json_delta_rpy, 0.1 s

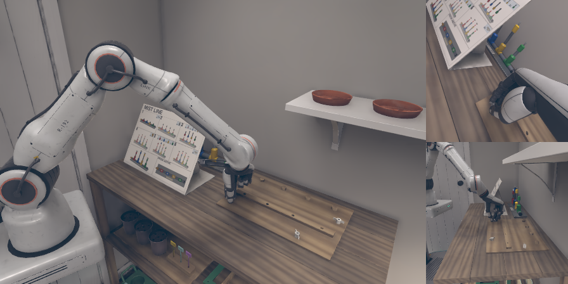R 652 -79 32, 0 0 -100, 64 77 0, 5, tips 22 52 177, 33 77 178, 9 80 179, -14 57 89, -30 56 81. Base. Camera 110 -727 639, 52 74 -41, 82 -57 2

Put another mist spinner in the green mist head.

{"arm": {"position": {"x": 1.6, "y": 2.2, "z": 13.2}, "rotation": {"roll": 0.0, "pitch": 0.1, "yaw": -0.5}, "grip": 0.00, "ring": {"ring_x": 0.1, "ring_y": 0.4, "ring_z": -1.2}}}
